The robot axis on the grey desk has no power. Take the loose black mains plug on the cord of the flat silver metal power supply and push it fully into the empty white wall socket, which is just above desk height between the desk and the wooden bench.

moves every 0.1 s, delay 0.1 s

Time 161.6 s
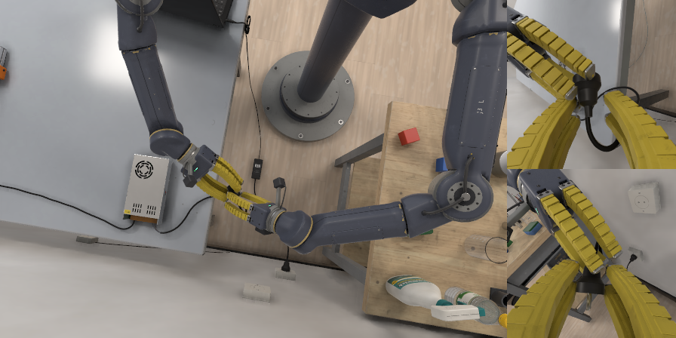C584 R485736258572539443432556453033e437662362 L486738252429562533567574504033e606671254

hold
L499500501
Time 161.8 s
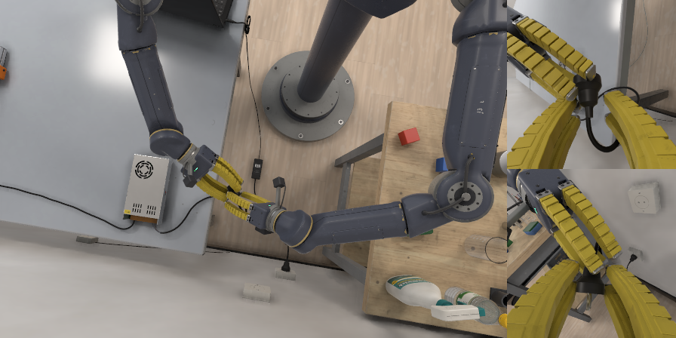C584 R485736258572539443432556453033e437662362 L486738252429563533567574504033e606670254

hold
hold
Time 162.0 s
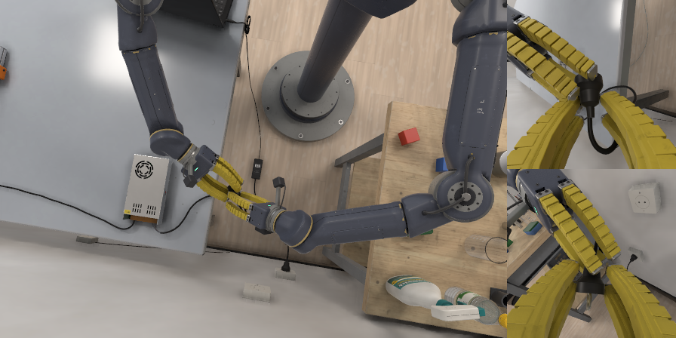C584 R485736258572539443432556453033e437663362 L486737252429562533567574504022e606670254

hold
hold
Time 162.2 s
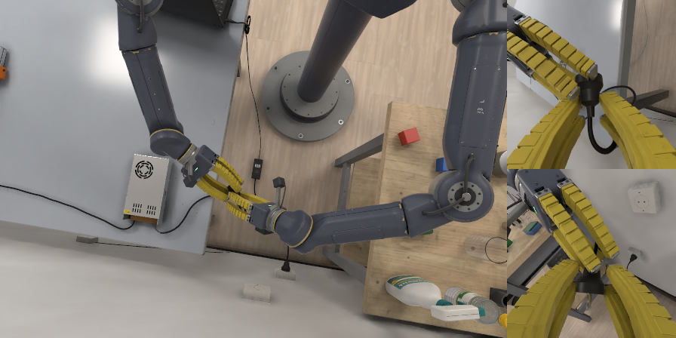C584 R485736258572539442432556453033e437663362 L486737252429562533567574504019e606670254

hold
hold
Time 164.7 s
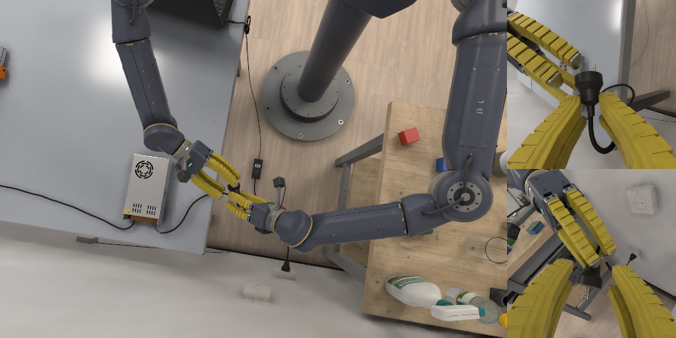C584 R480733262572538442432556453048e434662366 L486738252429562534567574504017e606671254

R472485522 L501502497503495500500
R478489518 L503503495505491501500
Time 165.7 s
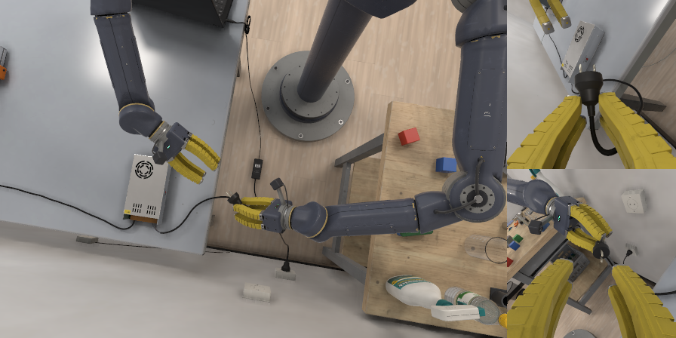C584 R468727272572538443433557452048e426658378 L490742245415551512549571551017e616676254

L504506490510484502500
L505505490509484503500
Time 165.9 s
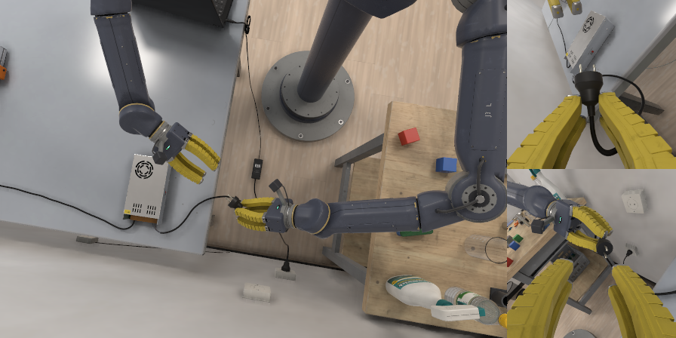C584 R468727272573538443433557452048e426658378 L490743243413549505541567562017e618676254

L505506489508483503500
L504506489509483502500
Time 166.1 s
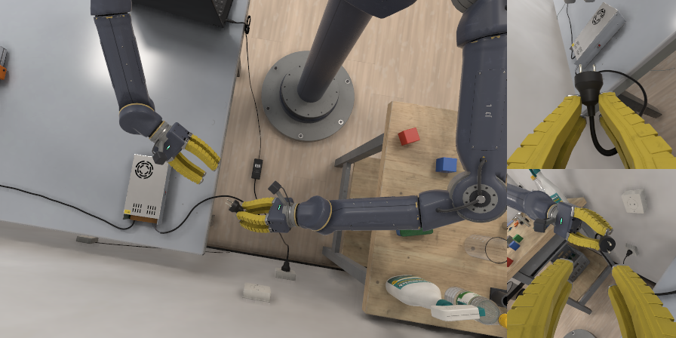C584 R468726272573538443433557452048e426658378 L492744241412547497532563571017e619676254

L504505490509483502500
L505505489509483503500
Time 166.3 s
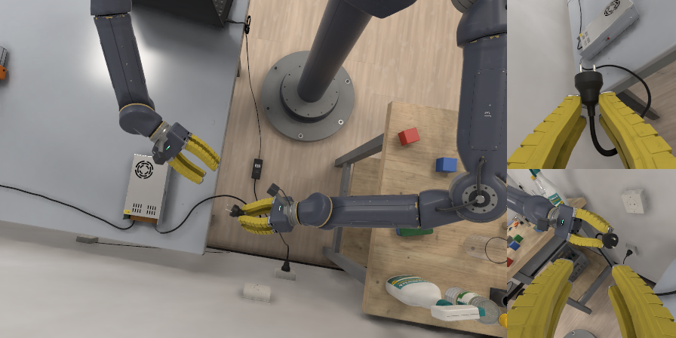C584 R468727272573538443433557452048e426658378 L492746238412546489521559578017e618675254

L505506489509483503500e500505501
L504506488509483503500
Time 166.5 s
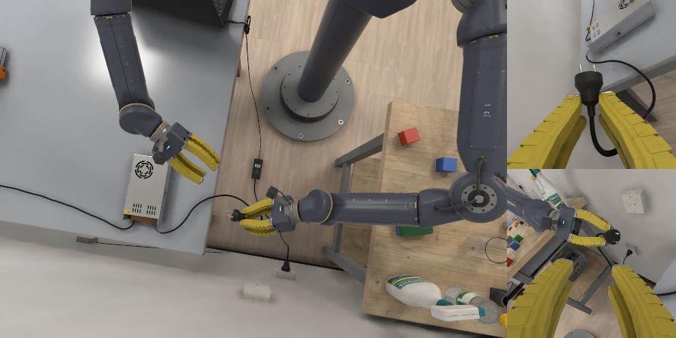C584 R468727272573538443433557452048e426658378 L494747236413545481509553584017e618675254

L504506489508483503500
L504505489508483503500
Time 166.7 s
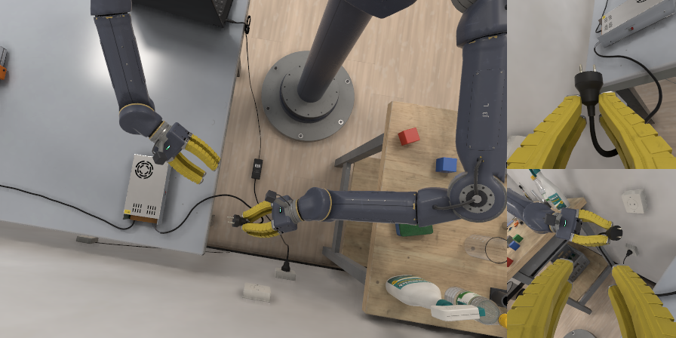C584 R468727272573538443433557452048e426658378 L494748233415545473497548588017e618676254

L504505489509483503500
L504505488509483503500
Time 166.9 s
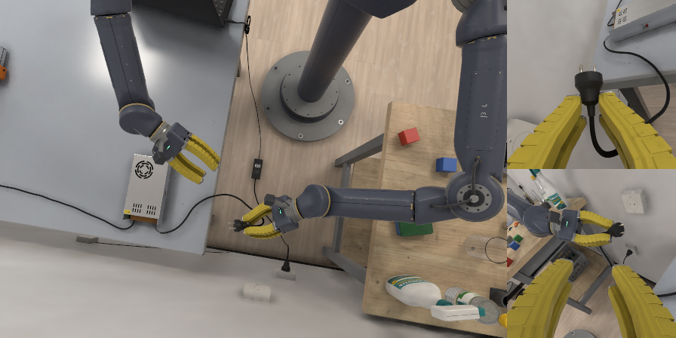C584 R468727272573538443433557452048e426658378 L495749231417545465485542590017e618677254

L505506488508483503500
L505506488508483503500
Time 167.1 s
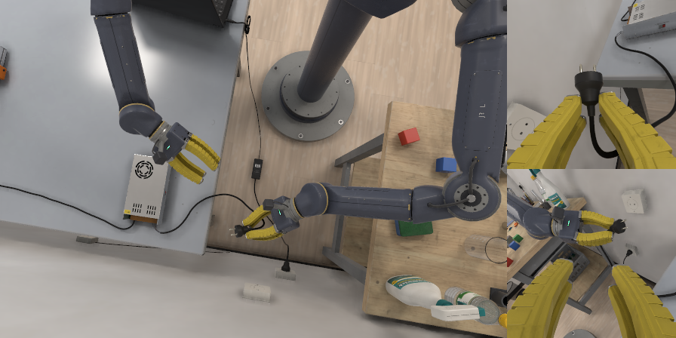C584 R468727272573538443433557452048e426658378 L496750228421545458473535590017e617679255

L504506488509483503500
L504506487509483503500
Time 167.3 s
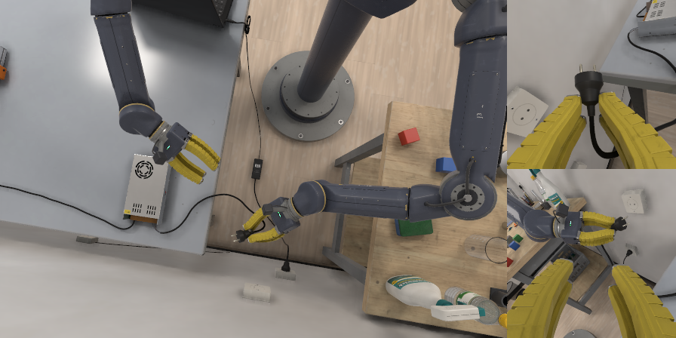C584 R468726272573538443433557452048e426658378 L497752226426546452461528588017e616681255

L505506487508483503500
L505505488508483503500
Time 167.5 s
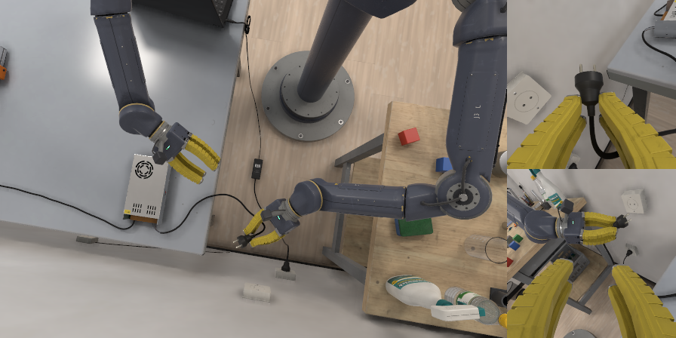C584 R468727272572538443433557452048e426658378 L498753223431548446449522584017e615682255

L504505488508483503500
L504506487508483503500
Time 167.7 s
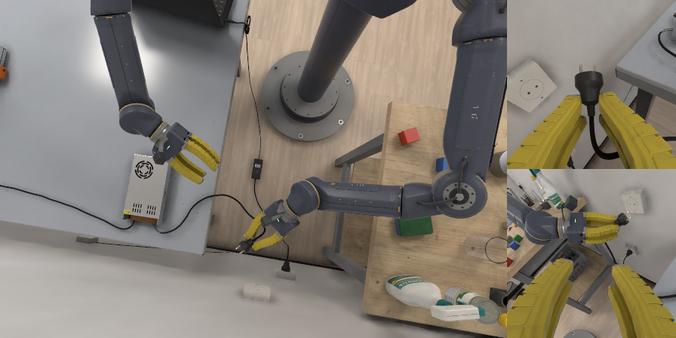C584 R468726272573538443433557452048e426658378 L499754220437550441439515578017e614684256

L505506487508483503500
L505505487508483503500
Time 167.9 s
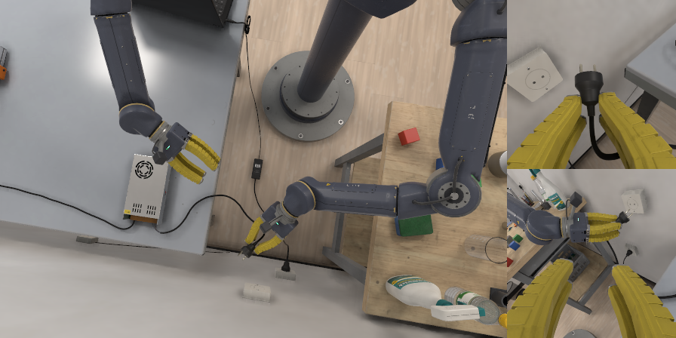C584 R468727272572538443433557452048e426658378 L501756217444553436429509570017e612686257

L504505487508483503500
L504506487508483503500
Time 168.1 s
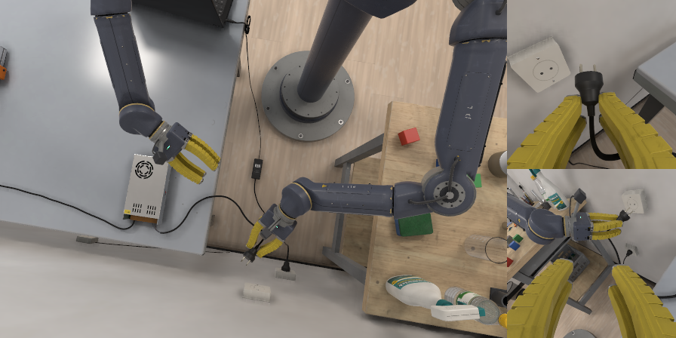C584 R468726272572538443433557452048e426658378 L502757214450555433421503561017e610687257

L504506486508482503500
L504505486508482503500
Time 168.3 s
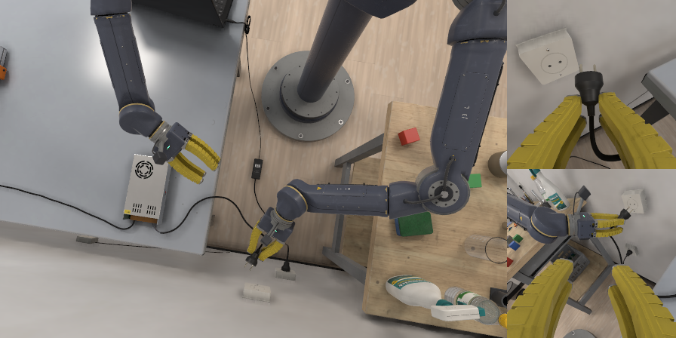C584 R468727272572538443433557452048e426658378 L503758211458559431414497550017e607689258

L505506487508483503500
L504505488507484503500
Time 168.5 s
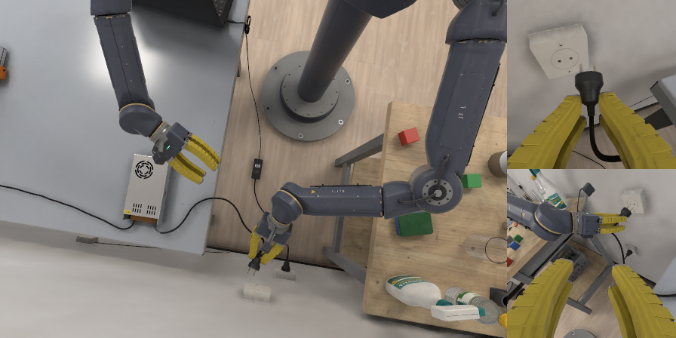C584 R468727272572538443433557452048e426658378 L503759208466562429408492538017e604690259

L504505489506485503500
L502504491505488502500
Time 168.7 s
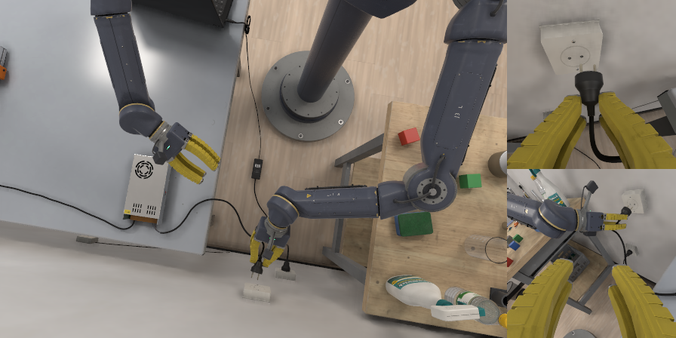C584 R468727271572538443433557452048e426658378 L504760206472565429404488527017e601691259

L502502493504491502500
L501501496503495501500
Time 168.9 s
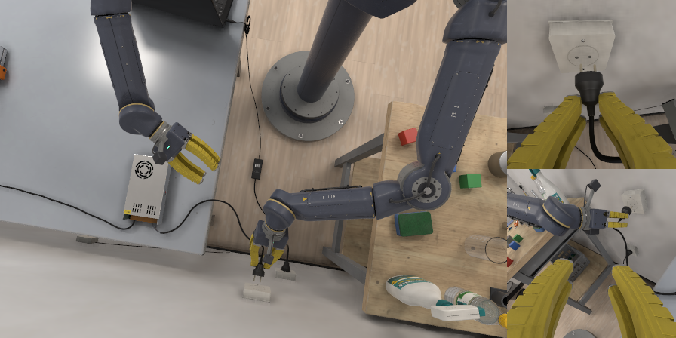C584 R468727272572538443433557452048e426658378 L505761204477567430403486518017e599692260

hold
hold
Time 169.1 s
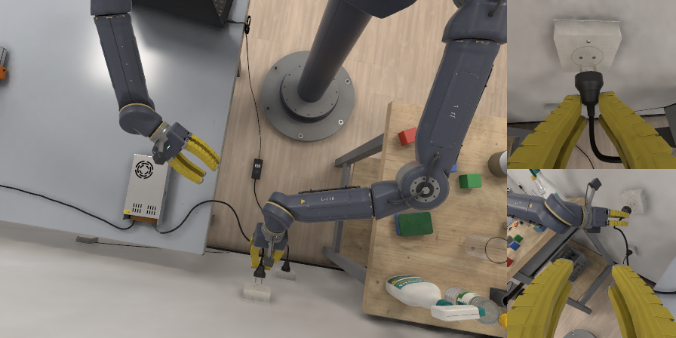C584 R468726272572538443433557452048e426658378 L505762203479568430402485515017e597692261

L500499500
hold
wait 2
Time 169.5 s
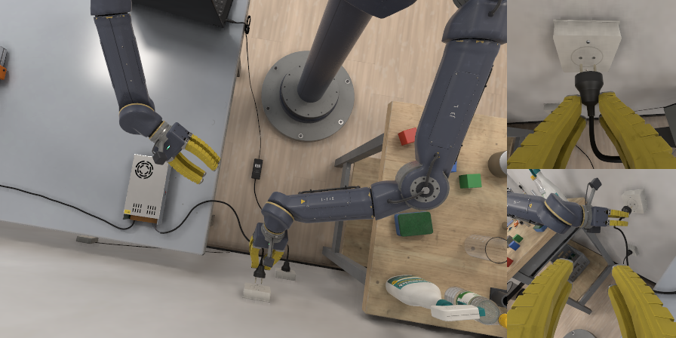C584 R468726272573538443433557452048e426658378 L505762203479568430402485515017e597692261

L500499498502500500500
L500499496504500499500
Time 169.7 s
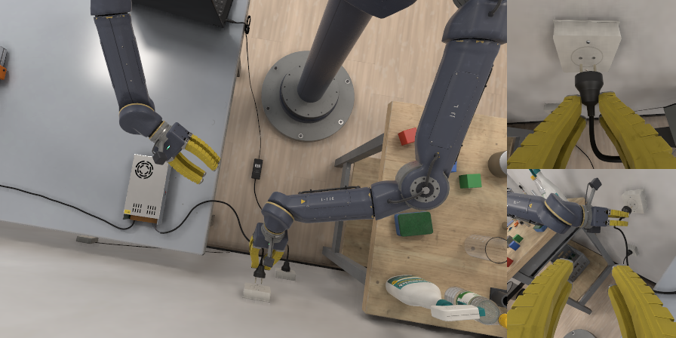C584 R468727272573538443433557452048e426658378 L505762203479569430402485515017e597692261

L500499495506501499500
L499499496507501499500e496490497
